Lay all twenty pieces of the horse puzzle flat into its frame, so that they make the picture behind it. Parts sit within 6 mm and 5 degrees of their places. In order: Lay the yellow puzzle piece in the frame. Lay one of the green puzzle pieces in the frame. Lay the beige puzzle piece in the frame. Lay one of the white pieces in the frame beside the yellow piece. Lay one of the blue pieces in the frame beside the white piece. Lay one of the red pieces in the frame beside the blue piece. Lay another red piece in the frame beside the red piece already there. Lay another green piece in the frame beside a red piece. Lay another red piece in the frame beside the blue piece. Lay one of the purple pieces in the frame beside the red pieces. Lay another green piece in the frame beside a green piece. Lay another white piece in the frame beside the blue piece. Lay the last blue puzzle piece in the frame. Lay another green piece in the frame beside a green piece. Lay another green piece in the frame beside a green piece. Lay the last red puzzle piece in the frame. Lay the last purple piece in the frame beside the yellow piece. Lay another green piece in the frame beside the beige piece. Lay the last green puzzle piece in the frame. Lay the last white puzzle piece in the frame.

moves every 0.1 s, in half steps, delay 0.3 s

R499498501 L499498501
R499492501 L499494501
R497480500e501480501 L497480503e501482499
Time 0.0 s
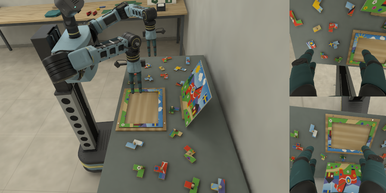C541 R480643441500600500496500600112t519434631i519566631m481566631r481434631e419585394 L501648533500600500504500400112t519566631i519434631m481434631r481566631e456604594

R496462502e501462501 L496462502e500464500
R496446502e501448501 L496446502e501450499
R496442502e503444503 L496442502e501446499
R499446501e504446501 L499446501e501448499
R499462501e504456501 L499462501e501458499
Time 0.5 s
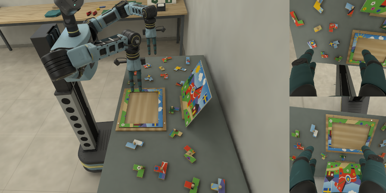C541 R480639441500600500496500600112t519434631i519566631m481566631r481434631e419583394 L501644533500600500504500400112t519566631i519434631m481434631r481566631e456601594

hold
hold
hold
hold
B502500497
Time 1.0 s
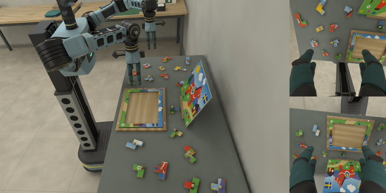C541 R480630441500600500496500600112t519434631i519566631m481566631r481434631e419573394 L501635533500600500504500400112t519566631i519434631m481434631r481566631e456591594

B507498485
B516496469
B524494453
B530493442
B532492435
B533491434
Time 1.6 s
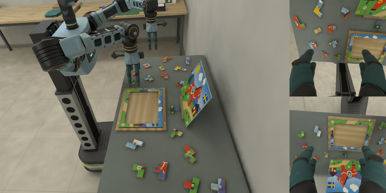C541 R479630436500600500500500600112t519434631i519566631m481566631r481434631e417573392 L504635528500600500499500400112t519566631i519434631m481434631r481566631e463591590

B531492437
B527493446
B520495460
B512497477
hold
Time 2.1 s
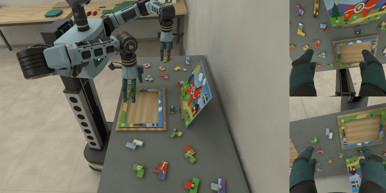C541 R477630408500600500526500597112t519434631i519566631m481566631r481434631e404573381 L525635490500600501474501403112t519566631i519434631m481434631r481566631e502591559

hold
hold
hold
hold
hold
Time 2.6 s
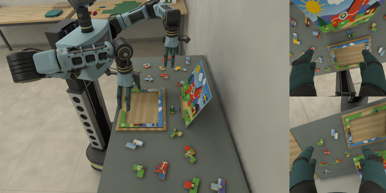C541 R475630402500600500531500595112t519434631i519566631m481566631r481434631e402573379 L527635481500600501468501405112t519566631i519434631m481434631r481566631e507591554

hold
hold
L502498518500504500500t500497500i500504500m500504500r500496500
L506500534500508500500t500488500i500512500m500512500r500488500
L517500560500516500500t500488500i500512500m500512500r500488500
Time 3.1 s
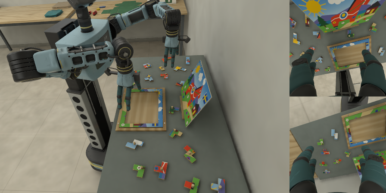C541 R476630401500600500531500595112t519434631i519566631m481566631r481434631e402573380 L528635481500600501469500405112t519566631i519434631m481434631r481566631e507591554

L523500586500524500500t500489500i500511500m500511500r500489500
L531500615500532500500t500489500i500511500m500511500r500489500
L535504636500536500500t500489500i500511500m500511500r500489500
L540512649500540500500t500489500i500511500m500511500r500489500
L541522653500542500500t500489500i500511500m500511500r500489500
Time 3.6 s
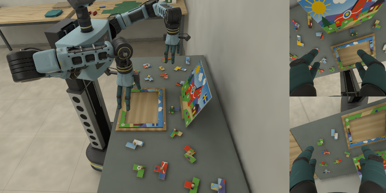C541 R476630401500600500531500595112t519434631i519566631m481566631r481434631e402573379 L530635489500600501461500408091t519553631i519446631m481446631r481554631e507592561

L543536652500542500500t500489500i500511500m500511500r500489500
L541548650501542499500t500489500i500511500m500511500r500489500e451532589
L541562645501540499500t500488500i500512500m500512500r500488500e449532579
L540574638501540499500t500488500i500512500m500512500r500488500e455534565
L537588629503536500500t500494500i500512500m500512500r500488500e457534553
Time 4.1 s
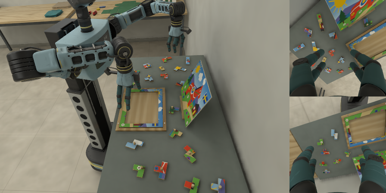C541 R476630402500600500531500595112t519434631i519566631m481566631r481434631e402573379 L539639519500600499437499423058t519536631i519462632m481462632r481538631e500599583

L534598621503534500500t500495499i500506499m500506499r500494499
L531610610501530499500
L528618598501528499500t500493499i500507498m500507498r500493498
L523628583501524499500t500501500i500501500m500501500r500499500
L520632569501520499500t500496499i500508498m500508498r500492498
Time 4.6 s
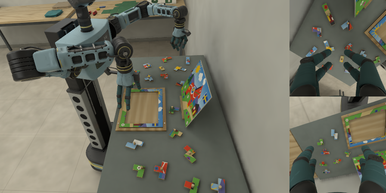C541 R476630402500600500531500595112t519434631i519566631m481566631r481434631e402573379 L547655547500600500418499443028t519522631i519477631m481477631r481523631e490606598

L514628552501516499500t500502501i500499501m500499501r500501501
L511620538
L505602524500506497500
L502586513500504497500t500501500
L499564504
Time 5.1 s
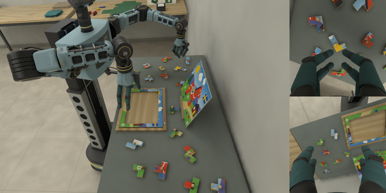C541 R476630402500600500531500595112t519434631i519566631m481566631r481434631e402573380 L553684565499600500409499459020t519519631i519482630m481482630r481518630e487614600

L499546501
L500524500
L499510499
hold
hold
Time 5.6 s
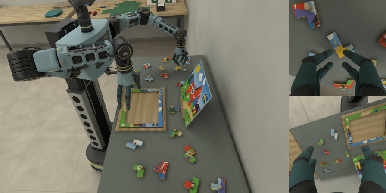C541 R476630402500600500531500595112t519434631i519566631m481566631r481434631e402573380 L553700568500600500408500461024t519520631i519480631m481480631r481520631e489618598

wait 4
L497496500
hold
hold
hold
L500506497500502500500e506496494
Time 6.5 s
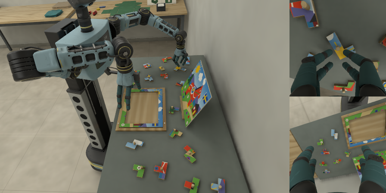C541 R476630402500600500531500595112t519434631i519566631m481566631r481434631e402573380 L553701568500600500408500461024t519520631i519480631m481480631r481520631e489618598

L498512496
L500518497
L499522499
L497520500
L499514499
hold
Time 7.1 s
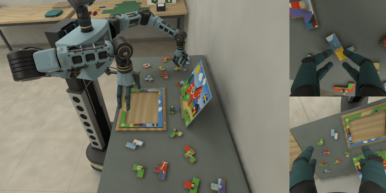C541 R476630402500600500531500595112t519434631i519566631m481566631r481434631e402573380 L554703567500600500407500462024t519520631i519480631m481480631r481520631e490618597

hold
hold
R500498489498492496500t500506500i500494500m500494500r500506500 Lt500495500i500505500m500505500r500495500
R505498474497484492500t500512500i500488500m500488500r500512500
R509498453495470482500t500511500 Lt500495500i500506500m500506500r500495500
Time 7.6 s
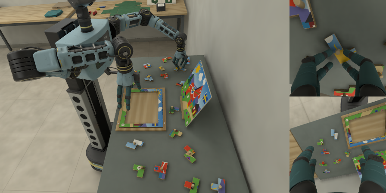C541 R476630402500600500531500595112t519434631i519566631m481566631r481434631e402573380 L554705567500600500407500462024t519520631i519480631m481480631r481520631e490618597

R514502433497456475500t500511500i500489500m500489500r500511500 Lt500495500i500506500m500506500r500495500
R517518413496444466500t500511500i500489500m500489500r500511500 Lt500495500i500505500m500505500r500495500
R516538399498436462500t500511500i500489500m500489500r500511500 Lt500498499i500503499m500503499r500497499
R518568398501436462500t500511500i500489500m500489500r500511500 Lt500495497i500509496m500508496r500492496
R516594405502440466500t500511500i500490500m500490500r500510500 L497494500t500491496i500515493m500513494r500487494
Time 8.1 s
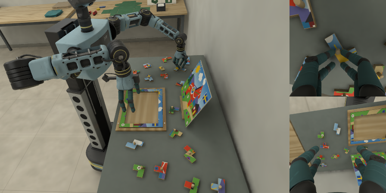C541 R479631392513599500508499600084t519451631i519551632m481551632r481449632e396582375 L554705567500600500407500462009t519513631i519487632m481488631r481513631e490618597

R514616419504450470500t500511500i500489500m500489500r500511500 L497482500t500489496i500518492m500515493r500485493
R510628432502456474500t500512500i500489500m500489500r500511500 L497466497500502500500t500490496i500517492r500489495
R507636446504464479500t500512499i500489499m500489499r500511499e485616513 L487448482500508500500t500489496r500489495
R505642455505470483500t500512499i500488499m500488499r500512499e489580514 L472438460500516500500
R503646462504478487500t500506500i500488500m500488500r500512500e493558513 L450448428500528500500
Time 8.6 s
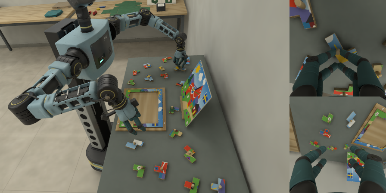C541 R483647374533594512470499595054t519466632i519537632m481537632r481463632e390609370 L553704567500600500407500462006t519512630i519489631m481495628r481506628e490618597

R501646470503482489500t500504500i500495500m500495500r500505500e500550511 L433468397500538500500
R500636477501488493500i500495500m500495500r500505500 L421484377499546501500
R498622484500492494500t500504499i500496499m500496499r500505499 L414494367499548501500
R498604490500496497500t500501500i500499500m500499500r500501500 L414498365499550501500e535502464
R498586496i500499500m500499500r500501500 L412500363499550501500e544502451
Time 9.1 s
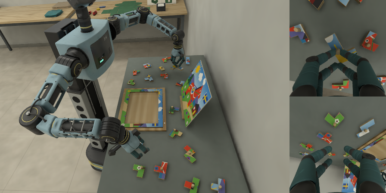C541 R484679365540588524451499587027t519479631i519522631m481522631r481478631e388630373 L544694551501600500402501482006t519511631i519489631m481495628r481506628e488615599

R499564499499498499500 L411500362499550501500e550500442
R499544501 L411500362499552501500
R499524501 L411500362499552501500
L414500365499550501500
L417500373499546501500
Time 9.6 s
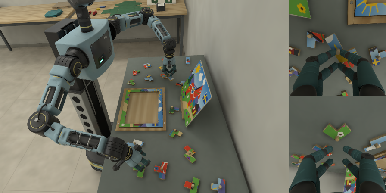C541 R485697364541588525448500586023t519481631i519520631m481520631r481480631e390638375 L526694522501600500402500518006t519511631i519489631m481495628r481506628e497616590

L425504384499542501500
L439514405499534501500
R497498503 L452524429499526501500
L471532458497516500500
L484532482
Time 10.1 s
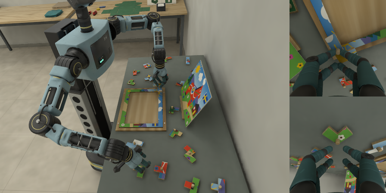C541 R485698363541588524448500586023t519481631i519520631m481520631r481480631e390639375 L510695496500600501413500549006t519511631i519489631m481495628r481506628e507619570

L494522494
L499510501
L499504501
hold
hold
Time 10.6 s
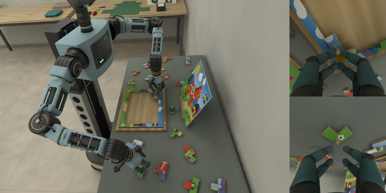C541 R484698364541588524448500586023t519481631i519520631m481520631r481480631e390639375 L506700491500600500416500555006t519511631i519489631m481495628r481506628e508622564

hold
hold
hold
R497496503 L500500506
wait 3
R497498503
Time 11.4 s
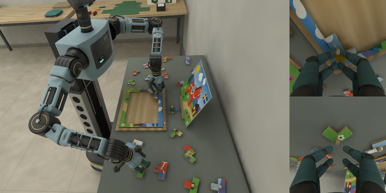C541 R484698363541588525448500586023t519481631i519520631m481520631r481480631e390639375 L506700491500600500416500555006t519511631i519489631m481495628r481506628e508622564

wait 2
R500504503 L499500501503498500500
R500512503500502500500 L499504501506496500500
R500518503 L499506501
R500522503 L500506503
R500518503 L500508503
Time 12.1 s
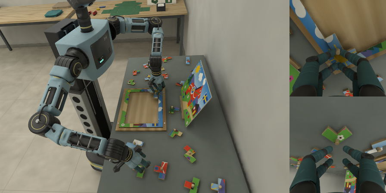C541 R484699364541588524448500586023t519481631i519520631m481520631r481480631e390639375 L506701491500600501416499554006t519511631i519489631m481495628r481506628e508622563

R499512501 L500510503
R499506501 L500512503
L500510503
L502510504
L502508504
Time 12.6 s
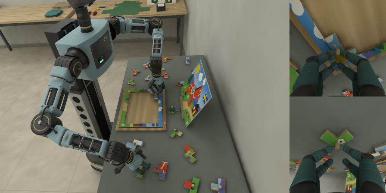C541 R485703364541588524449500586023t519481631i519520631m481520631r481480631e391641376 L506703491500600502416499554006t519511631i519489631m481495628r481506628e508623562

hold
hold
Rt500505500i500495500m500495500r500505500 Lt500492496i500513494m500508496r500492496
Lt500497499i500504498m500503499r500497499
Rt500505500i500495500m500495500r500505500 L500500503t500501500i500499500m500499500r500501500
Rt500505500i500495500m500495500r500505500 L499496501t500503500i500497500m500497500r500503500
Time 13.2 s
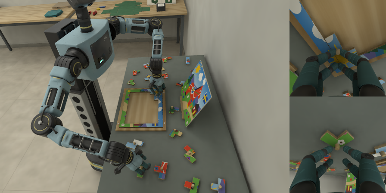C541 R484703364541588524449500586023t519481631i519520631m481520631r481480631e391641376 L507704491500600502416499554006t519511630i519489631m481495628r481506628e508624562

Rt500505500i500495500m500495500r500505500 L500482503t500505500i500495500m500495500r500505500
Ri500495500m500495500r500505500 L500468508t500508500i500492500m500490501r500509501
Rt500502499i500496499m500497499r500503499 L504462537500496500500t500505501i500494501m500490502r500509502
R497496503t500506497i500489495m500491496r500509496 L509464569500494500500m500492502r500508502e486468567
R499482504t500510495i500483492m500486493r500514493 L516474607500492500500i500499500m500495501
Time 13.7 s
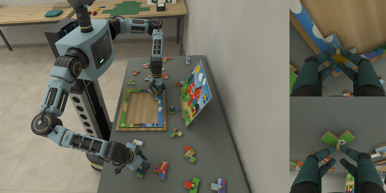C541 R485703364541588524449500586009t519488631i519513631m481512631r481488631e391641376 L507703491500600502416499553015t519516631i519485631m481490629r481510629e508623563

R499466507t500510495i500483492m500487493r500513493 L521486637500490500500
R506448523t500511495i500482492m500489494r500511494 L523494655500488500500r500502500
R515440545500498500500m500489495r500511495 L525498662500488500500
R527450581500496500500 L525500665500488500500r500501500
R535466614500494500500 L526502664500488500500
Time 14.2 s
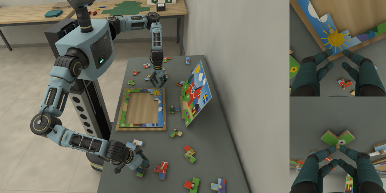C541 R485700364541588524449500586006t519489630i519512631m481506628r481494628e390639375 L510697510500600502413499549023t519520631i519480631m481481631r481519631e500617584

R540484638500494500500 L528502665500488500500
R539492651501494499500 L525500662500488500500
R533496656501494499500 L523500652500488500500
R526498658501494499500 L521502640501490499500
R519498657501492499500 L517506618501492499500
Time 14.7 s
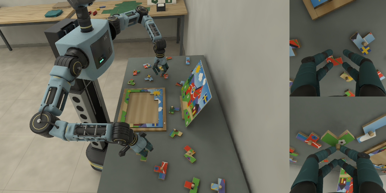C541 R490692381540588525447500585006t519490630i519512631m481506629r481494629e392639375 L515697540500600500409500542023t519520631i519480631m481480631r481520631e482615604

R513498657 L513512596501494499500
R505498657501492499500 L508516566501494501500
R496498657e549562547 L505518544
R486498659501494499500e548562554 L503514523
R479498657501494501500e547562561
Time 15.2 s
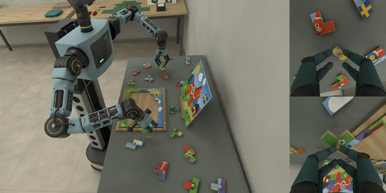C541 R496692417539588527443501582006t519490630i519512631m481506629r481494629e403652381 L520698569500600499406500535023t519520631i519480631m481480631r481520631e464613614

R469498656501492501500 L497502503501500499500
R464498654501492499500
R455498651501492499500
R447498648
R441498646501494501500
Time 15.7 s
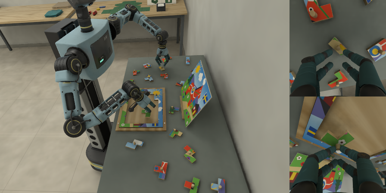C541 R493692451537588528439500579006t519490630i519512631m481506629r481494629e413664394 L521701574500600500406500534023t519520631i519480631m481480631r481520631e464613614

R435498640501494501500e523542589
R435500629500494500500
R437502612501494499500
R448512589
R459522566503496500500
